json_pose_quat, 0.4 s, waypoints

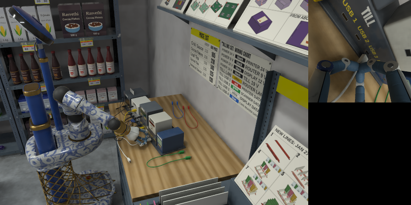R 411 -381 879, 76 -7 -65, 26 -88 40, 1, tips 0 -10 133, 4 3 131, -9 6 134. Base. Camera -62 -1529 1790, 37 80 -46, 90 -43 -2
{"arm": {"position": [0.411, -0.381, 0.879], "rotation": [0.134, 0.884, 0.209, 0.396], "gripper": 0.001, "thumb": [0.000, -0.010, 0.133], "index": [0.004, 0.003, 0.131], "middle": [-0.009, 0.006, 0.134]}, "base": [0.000, 0.000, 0.000]}

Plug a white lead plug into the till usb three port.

{"arm": {"position": [0.419, -0.381, 0.879], "rotation": [0.135, 0.884, 0.209, 0.396], "thumb": [0.000, 0.000, 0.127], "index": [-0.003, -0.002, 0.126], "middle": [0.001, 0.000, 0.126]}}
